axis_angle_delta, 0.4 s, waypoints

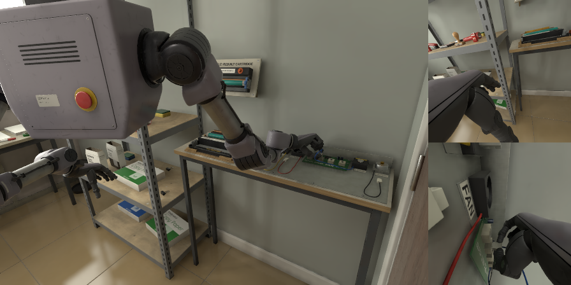R 499 -648 33, -29 -79 -53, 84 -48 26, 2, tips 15 35 108, 22 58 110, 5 45 62, -12 43 56, -28 40 50. L 223 216 12, 9 -37 -92, -100 -7 -7, 96, tips 15 12 123, 26 -105 124, 5 -106 125, -16 -106 122, -40 -102 103. Base. Camera -498 -387 503, 91 19 -38, 18 -98 -7

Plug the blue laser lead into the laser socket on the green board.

right position: 0.0 0.0 0.0; rotation: 0.53 0.84 -0.16 0.3; gripper: 0.4; thumb: 0.0 -0.2 0.0; index: 0.0 0.1 0.0; middle: 0.0 -0.1 0.1; ring: 0.0 -0.1 0.1; little: 0.0 -0.1 0.1
left position: -0.1 0.1 0.0
base: 0.0 0.0 0.0
